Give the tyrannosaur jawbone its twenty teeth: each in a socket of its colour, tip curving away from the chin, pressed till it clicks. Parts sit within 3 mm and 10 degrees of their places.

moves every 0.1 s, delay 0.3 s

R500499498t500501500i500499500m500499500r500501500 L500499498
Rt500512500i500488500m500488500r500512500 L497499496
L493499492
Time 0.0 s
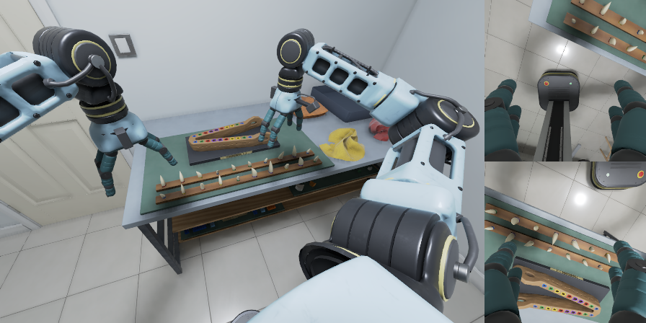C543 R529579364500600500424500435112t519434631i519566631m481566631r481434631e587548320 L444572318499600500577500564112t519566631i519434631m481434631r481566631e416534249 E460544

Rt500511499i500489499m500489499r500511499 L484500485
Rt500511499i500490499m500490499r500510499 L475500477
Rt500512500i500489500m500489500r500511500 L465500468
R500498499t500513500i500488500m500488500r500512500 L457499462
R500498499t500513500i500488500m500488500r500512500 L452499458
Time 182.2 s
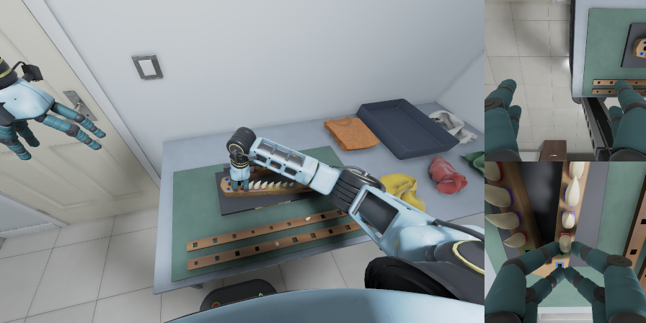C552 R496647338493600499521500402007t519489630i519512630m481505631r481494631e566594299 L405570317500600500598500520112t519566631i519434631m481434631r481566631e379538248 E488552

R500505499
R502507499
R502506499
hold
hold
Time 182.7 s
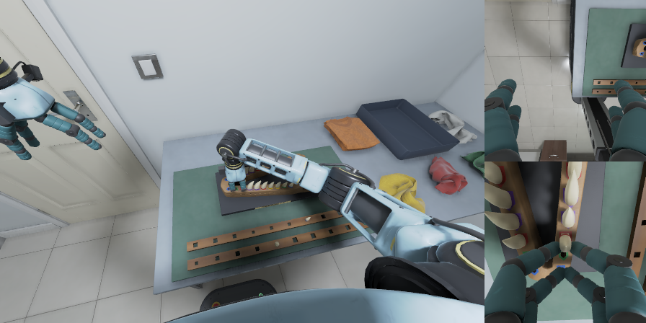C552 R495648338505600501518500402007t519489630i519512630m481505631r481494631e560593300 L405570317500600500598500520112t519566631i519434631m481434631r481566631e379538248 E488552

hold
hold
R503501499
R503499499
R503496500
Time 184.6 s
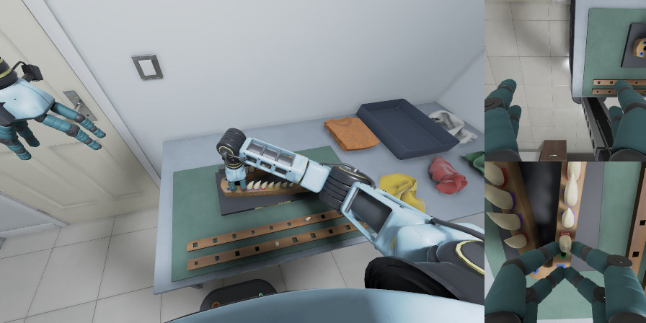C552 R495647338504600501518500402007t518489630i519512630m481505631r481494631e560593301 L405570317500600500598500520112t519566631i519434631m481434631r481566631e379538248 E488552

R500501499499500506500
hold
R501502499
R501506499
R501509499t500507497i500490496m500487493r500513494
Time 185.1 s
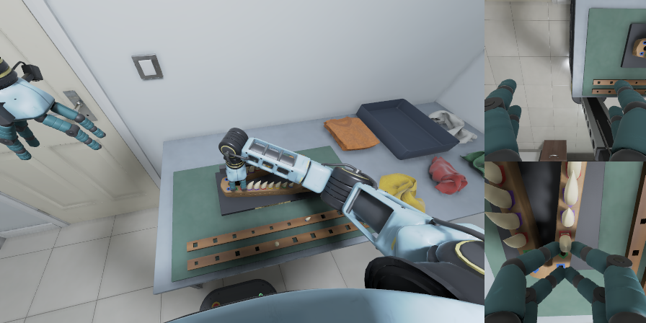C552 R495647338501600500518500402007t518489630i519512630m481505631r481494631e561593300 L405570317500600500598500520112t519566631i519434631m481434631r481566631e379538248 E488552

Rt500504498i500495498m500492496r500508496
Rt500505498i500493498m500490495r500509495
R503505500t500506498i500492497m500488494r500511494
R503505500499500501500t500507498i500490497m500487493r500513494
Rt500508497i500488496m500485492r500515493
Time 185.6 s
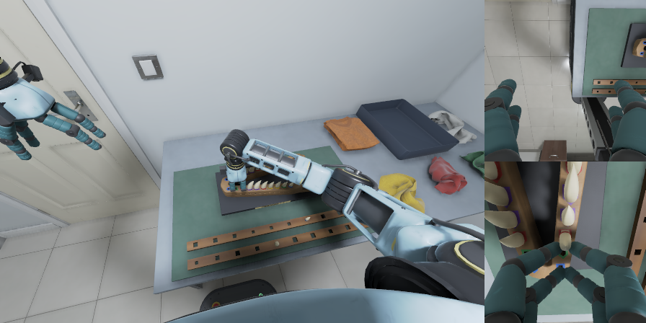C552 R494649338500600500518500402006t518489629i519512629m481505631r481493631e562594301 L405570317500600500598500520112t519566631i519434631m481434631r481566631e379539249 E488552

Rt500508497i500487495
Rm500485492
R503503500
R503500500
R503497500
R503495499
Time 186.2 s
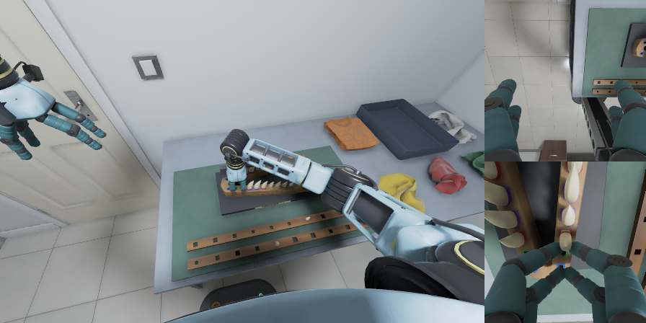C552 R494649338499600500518500402006t518490629i519512629m481505631r481494631e562594301 L405570317500600500598500520112t519566631i519434631m481434631r481566631e379539249 E488552

R502495499
Rt500506498i500490497m500487494r500513494
Rt500503499i500495498m500492496r500508496
Ri500496499m500493497r500506497
Rt500503499
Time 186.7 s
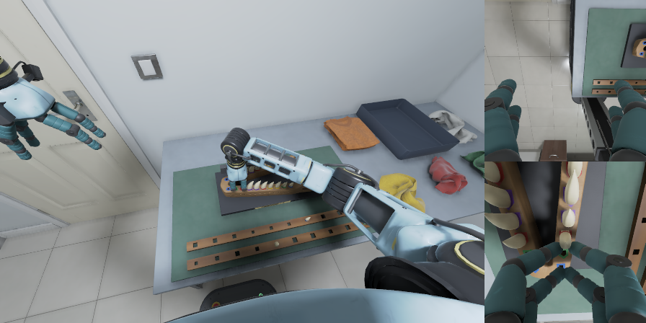C552 R495647338499600499518499402005t518490629i519511630m481505631r481494631e562594300 L405570317500600500598501520112t519566631i519434631m481434631r481566631e379538248 E488552

hold
R501499500500502502500
R500499500499503504500
R500499499499504506500
R500499499499504506500
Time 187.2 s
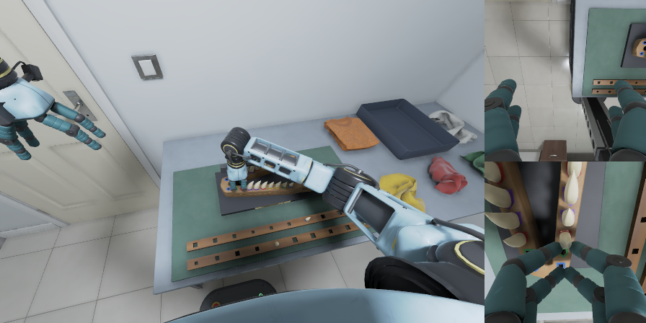C552 R495647338499600499518499402007t518489630i519512631m481505631r481493631e562594300 L405570317500600500598500520112t519566631i519434631m481434631r481566631e379538248 E488552

R500499499
hold
R501500499500501501500
hold
hold
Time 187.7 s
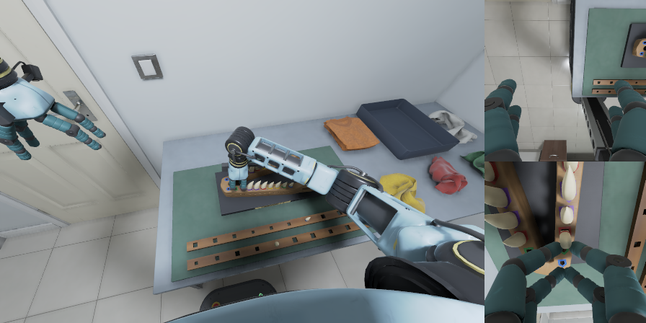C552 R494647338492600498513499401007t518489630i519512631m481505631r481493631e564594299 L405570317500600500598500520112t519566631i519434631m481434631r481566631e379538248 E488552

hold
R501501500
R501502500
R501503499
R501503499
R501504499
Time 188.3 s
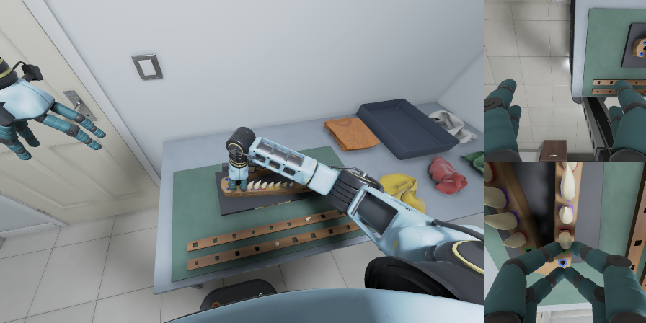C552 R494647338491600498512499401007t518489630i519512631m481505631r481493631e565595299 L405570317500600500598500520112t519566631i519434631m481434631r481566631e379538248 E488552

Ri499492497m500491496r500509496
Rt500504499i499491496m500490495r500510495
Rt500505498i499489495m500488494r500512494
R501502500t500506498i499488495m500487493r500513494
R502500499t500507498i499487495m500485493r500515493
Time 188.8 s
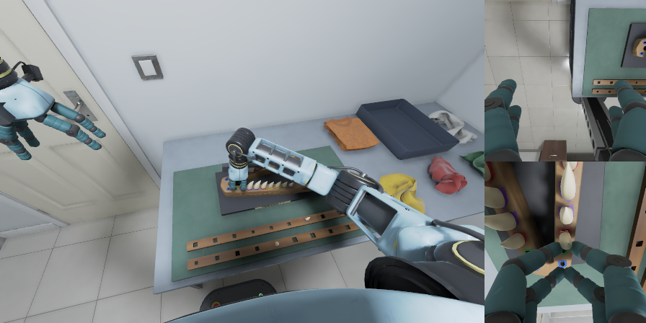C552 R494648338491600498512500401006t518490629i519512630m481505631r481493631e564595299 L405570317500600500598500520112t519566631i519434631m481434631r481566631e379539249 E488552

Rt500507497i499486494m500485492
R502500498i499486494
R501500498i499486494
R500500499i499486494
R500501499t501505499i499489496m500487494r500513494
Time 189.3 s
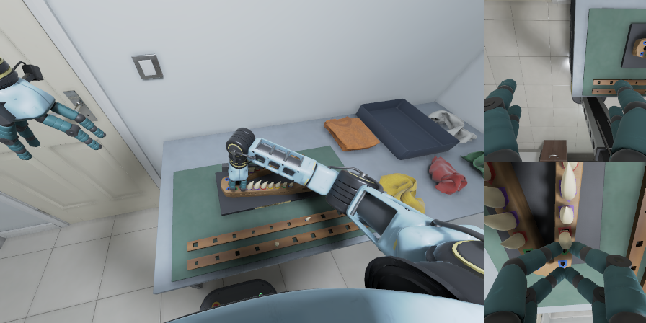C552 R494648338491600498512500401005t518490630i519511630m481504631r481493630e565595299 L405570317500600500598500520112t519566631i519434631m481434631r481566631e379538249 E488552

R501502499t501502500i499494498m500492496r500508497
Rt500502500i499496499m500493497r500507497
R502503499r500508497
R501503499t500496501i500501502m500499500r500503500
R501504499i500500502
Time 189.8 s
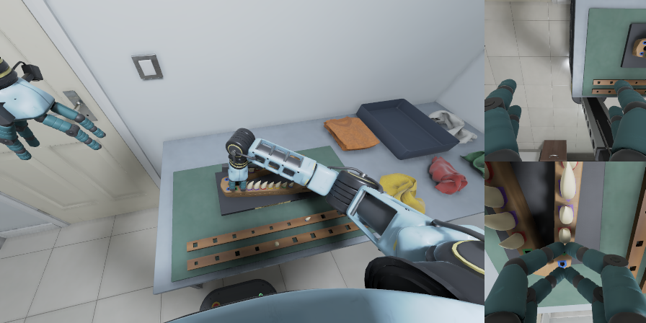C552 R494648338491600498512499401000t519493629i519506628m481505631r481493631e564595299 L405570317500600500598500520112t519566631i519434631m481434631r481566631e379538248 E488552

Rt500497501
R502503500500500499500t500498501i500499501
R502503500i500498501
R501503500499500499500t500503499i500498499m500492497r500508497
R501503500499500499500t500507497i500492496m500486493r500514493
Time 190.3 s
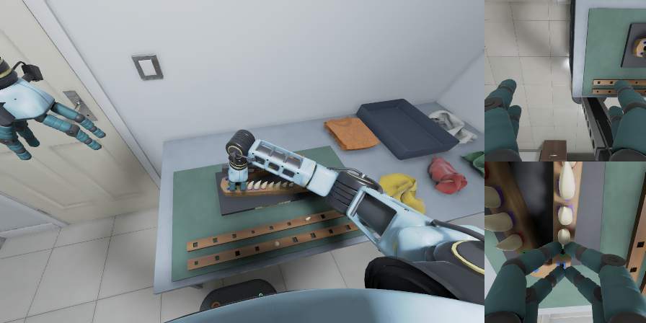C552 R494649338491600498512499401001t519489630i519506630m481506632r481493632e564595299 L405570317500600500598500520112t519566631i519434631m481434631r481566631e379538249 E488552

R501503500499500498500t500510496i500488494m500482491r500518491
R502503500500501498500
R502503500500501498500
R502503499499501498500
R502503499499501497500
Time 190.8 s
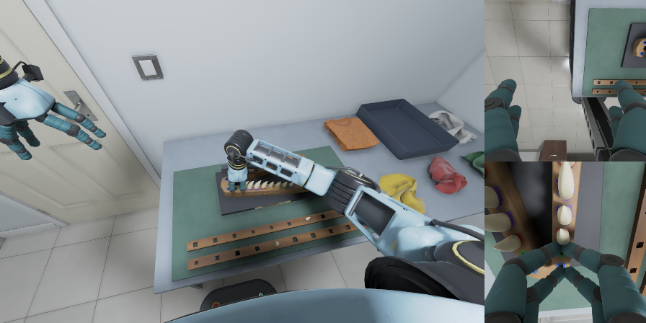C552 R494650338493600497512498401000t519490630i519504629m481505631r481494631e563595299 L405570317500600500598500520112t519566631i519434631m481434631r481566631e379539249 E488552

R502503500499501497500
R502502500
R502502499500501498500
R502502499500501497500
R501500500500500501500
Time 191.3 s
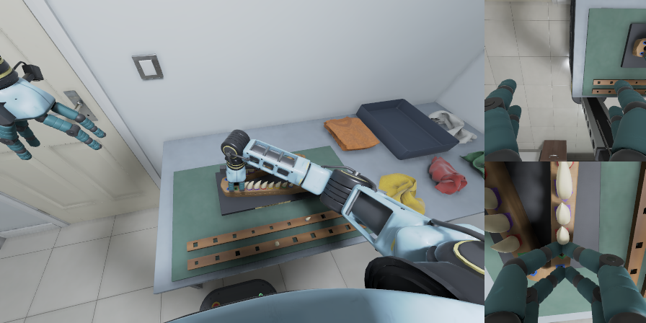C552 R494650338498600496511497401000t519491630i519503629m481505631r481494631e561595300 L405570317500600500598500520112t519566631i519434631m481434631r481566631e379538249 E488552

R502499500
hold
Rm500482491r500518491
hold
Rt500502499i500497499m500495496r500506496
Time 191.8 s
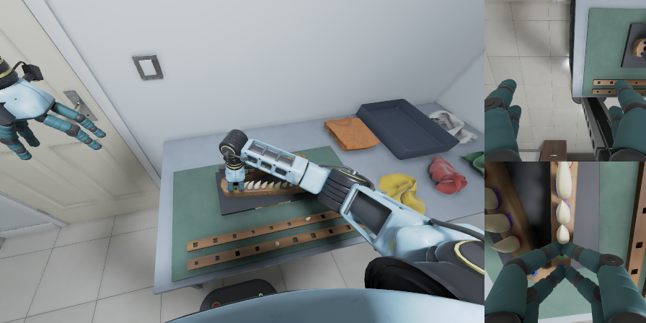C552 R494650337500600496510496401000t519491630i519503629m481505631r481494631e560594300 L405570317500600500598500520112t519566631i519434631m481434631r481566631e379538249 E488552

R502499499t500498501i500504502m500504500r500497500
R503494499501498501500t500488501i500515502m500514500r500487500
R505486500501495502500t500491501i500517502m500513500
R507478500502493503500t500493501i500517501
R508474500502492504500i500507500
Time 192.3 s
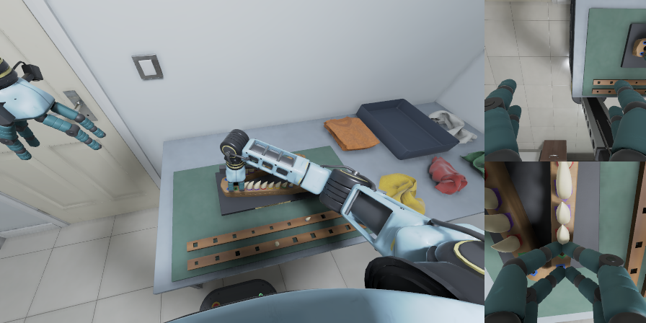C552 R494650337498600496510496401000t519489630i519505629m481507631r481492631e561594300 L405570317500600500598500520112t519566631i519434631m481434631r481566631e379538249 E488552

R507478499502493504500i500501500
R504486499
R502494499500498501500
hold
hold
